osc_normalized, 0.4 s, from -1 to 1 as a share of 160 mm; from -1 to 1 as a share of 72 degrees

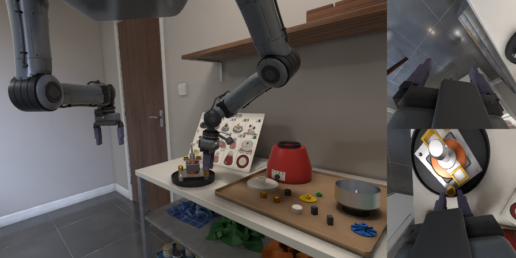R 365 -182 70, 5 12 -99, 92 -39 0, 29. L 381 234 189, 0 0 -100, -15 -99 0, 94. Base. Camera -559 -178 365, 99 5 -14, 5 -100 -5

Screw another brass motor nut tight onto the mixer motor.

[0.002, 0.001, 0.002, -0.030, -0.088, 0.661, 0.38, 0.000, 0.000, 0.000, 0.000, 0.000, 0.000, -1.00, 0.000, 0.000, 0.000]
